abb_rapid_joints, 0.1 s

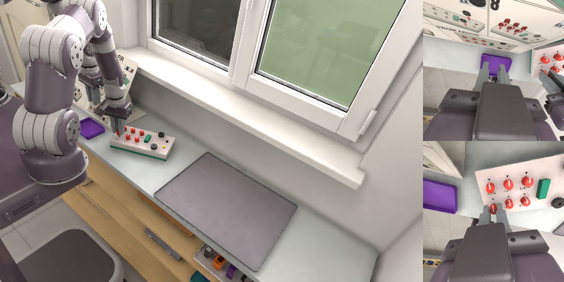R joints -33 30 38 88 0 24 8, 382 20 815, 0 0 -100, 44 -90 0, 16. L joints 0 18 38 101 0 24 0, 402 191 861, 0 0 -100, 0 -100 0, 22. Torso joints 683. Base. Camera -138 -718 1507, 66 40 -63, 60 -79 13
T_ROB_R: MoveAbsJ [-33.1,29.8,37.9,87.9,-0.4,24.4,7.6], vmax, fine, tool0;
T_ROB_R: g_MoveTo 16.4;
T_ROB_L: MoveAbsJ [0.3,17.6,37.7,100.9,0.1,23.5,-0.2], vmax, fine, tool0;
T_ROB_L: g_MoveTo 22.4;
Set_torso [682.6];
Set_base [0.0,0.0,0.0];

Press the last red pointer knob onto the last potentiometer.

T_ROB_R: MoveAbsJ [-33.1,30.5,38.2,87.5,-0.4,23.8,7.6], vmax, fine, tool0;
T_ROB_R: g_MoveTo 0.4;
Set_base [0.0,0.1,0.0];
